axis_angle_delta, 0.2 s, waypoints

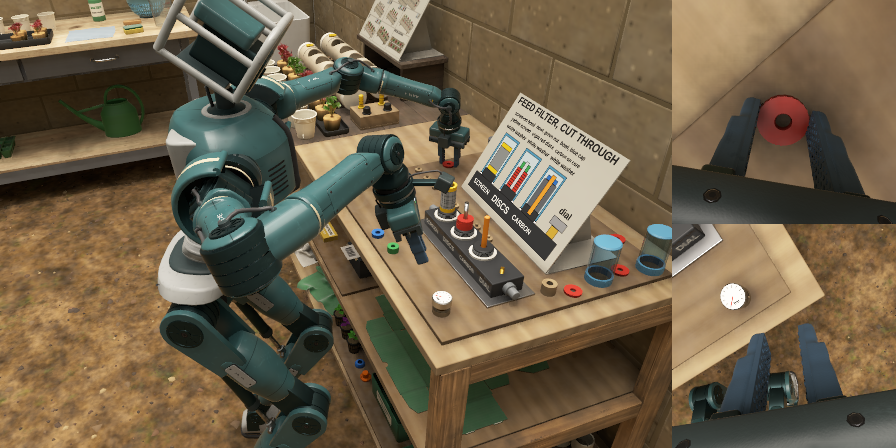R 405 -268 235, 34 1 -94, 1 -100 -1, 23. L 572 477 27, 9 15 -98, 85 -53 -1, 36. Base. Camera 306 -1074 834, -5 83 -55, 100 3 -4

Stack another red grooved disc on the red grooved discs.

right position: 0.0 0.0 0.0
left position: 0.0 -0.3 0.6; gripper: 2.9
base: 0.0 0.0 0.0
